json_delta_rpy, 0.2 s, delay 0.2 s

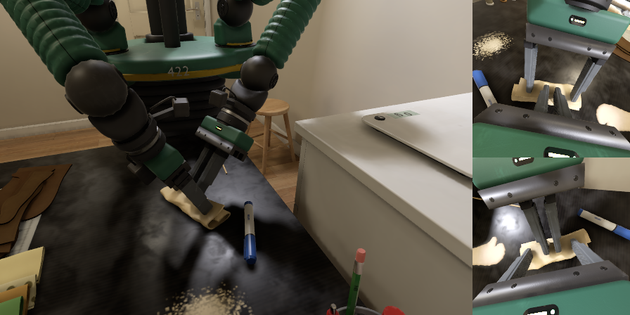R 535 -20 27, -20 39 -90, 89 46 0, 89. L 533 -11 34, 30 -59 -75, -89 -45 0, 13. Base. Camera 970 -34 362, -83 21 -51, 25 97 -1

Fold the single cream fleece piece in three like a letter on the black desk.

{"right": {"position": {"x": 1.6, "y": -2.9, "z": 7.6}, "rotation": {"roll": -3.9, "pitch": -1.8, "yaw": 0.0}}, "left": {"position": {"x": 0.2, "y": -0.3, "z": -0.7}}}
